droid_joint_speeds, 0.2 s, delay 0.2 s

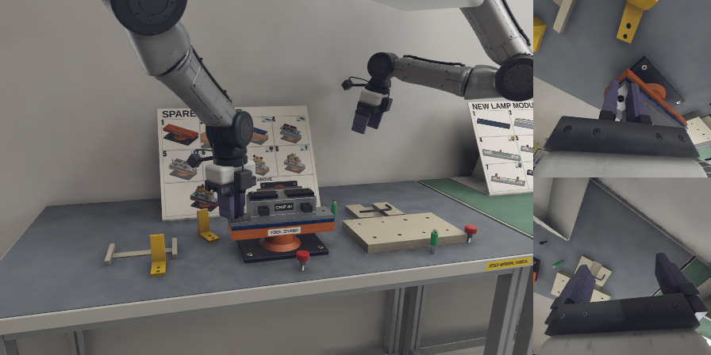R joints -40 0 0 140 -1 -87 0, 188 -233 209, 23 0 -97, 0 -100 0, 94. L joints 48 53 -114 109 36 -52 -107, 269 282 89, 0 0 -100, -16 -99 0, 16. Torso joints 652. Base. Camera -242 880 392, 55 -78 -28, -82 -58 0

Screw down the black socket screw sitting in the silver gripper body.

[0.00, 0.00, 0.00, 0.00, 0.00, 0.00, 0.00, 0.00, -0.47, 0.12, 0.60, 0.01, 0.00, -0.12, 1.90, 0.83, 0.000, 0.000, 0.000, 0.00]
